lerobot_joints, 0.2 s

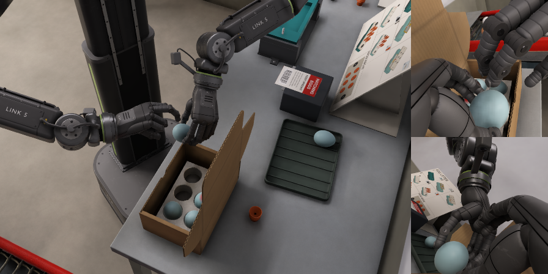R joints 18 68 -54 115 -15 27 55, 395 -128 204, 32 64 -70, 14 70 70, 54, tips 13 6 105, 20 72 105, 5 72 106, -8 34 55, -18 33 50. L joints 65 27 -99 113 23 -48 93, 412 -88 169, -14 -43 -89, -92 40 -5, 38, tips 13 -14 104, 18 -65 105, 3 -64 105, -10 -58 102, -23 -60 91. Torso joints 902. Base. Camera 922 -400 989, -47 34 -82, 58 81 0
{"right_j1.pos": 17.5, "right_j2.pos": 67.6, "right_j3.pos": -53.6, "right_j4.pos": 115.0, "right_j5.pos": -15.2, "right_j6.pos": 26.8, "right_j7.pos": 55.3, "right_grip.pos": 67, "right_thumb_x.pos": 12.8, "right_thumb_y.pos": 5.9, "right_thumb_z.pos": 104.5, "right_index_x.pos": 20.2, "right_index_y.pos": 72.4, "right_index_z.pos": 105.5, "right_middle_x.pos": 5.4, "right_middle_y.pos": 72.2, "right_middle_z.pos": 105.6, "right_ring_x.pos": -8.1, "right_ring_y.pos": 33.8, "right_ring_z.pos": 55.4, "right_little_x.pos": -17.9, "right_little_y.pos": 32.9, "right_little_z.pos": 49.9, "left_j1.pos": 64.8, "left_j2.pos": 26.9, "left_j3.pos": -99.1, "left_j4.pos": 113.4, "left_j5.pos": 23.3, "left_j6.pos": -47.6, "left_j7.pos": 93.3, "left_grip.pos": 47, "left_thumb_x.pos": 12.6, "left_thumb_y.pos": -13.7, "left_thumb_z.pos": 104.1, "left_index_x.pos": 17.5, "left_index_y.pos": -64.9, "left_index_z.pos": 105.2, "left_middle_x.pos": 3.0, "left_middle_y.pos": -63.8, "left_middle_z.pos": 105.2, "left_ring_x.pos": -10.2, "left_ring_y.pos": -58.4, "left_ring_z.pos": 102.3, "left_little_x.pos": -23.2, "left_little_y.pos": -60.4, "left_little_z.pos": 91.5, "t1.pos": 902.1, "forward.pos": 0.0, "left.pos": 0.0, "turn_left.pos": 0.0}

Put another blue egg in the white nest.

{"right_j1.pos": 18.8, "right_j2.pos": 64.8, "right_j3.pos": -55.4, "right_j4.pos": 112.9, "right_j5.pos": -16.9, "right_j6.pos": 26.6, "right_j7.pos": 55.8, "right_grip.pos": 67, "right_thumb_x.pos": 12.8, "right_thumb_y.pos": 5.8, "right_thumb_z.pos": 104.5, "right_index_x.pos": 20.2, "right_index_y.pos": 72.4, "right_index_z.pos": 105.5, "right_middle_x.pos": 5.4, "right_middle_y.pos": 72.4, "right_middle_z.pos": 105.7, "right_ring_x.pos": -8.1, "right_ring_y.pos": 33.8, "right_ring_z.pos": 55.0, "right_little_x.pos": -17.6, "right_little_y.pos": 32.9, "right_little_z.pos": 49.4, "left_j1.pos": 64.9, "left_j2.pos": 26.9, "left_j3.pos": -99.1, "left_j4.pos": 113.4, "left_j5.pos": 23.4, "left_j6.pos": -47.6, "left_j7.pos": 93.3, "left_grip.pos": 29, "left_thumb_x.pos": 13.0, "left_thumb_y.pos": -25.9, "left_thumb_z.pos": 102.1, "left_index_x.pos": 17.3, "left_index_y.pos": -57.7, "left_index_z.pos": 104.2, "left_middle_x.pos": 3.2, "left_middle_y.pos": -58.7, "left_middle_z.pos": 104.2, "left_ring_x.pos": -10.3, "left_ring_y.pos": -58.9, "left_ring_z.pos": 102.3, "left_little_x.pos": -23.2, "left_little_y.pos": -60.2, "left_little_z.pos": 91.5, "t1.pos": 902.0, "forward.pos": 0.0, "left.pos": 0.2, "turn_left.pos": 0.0}
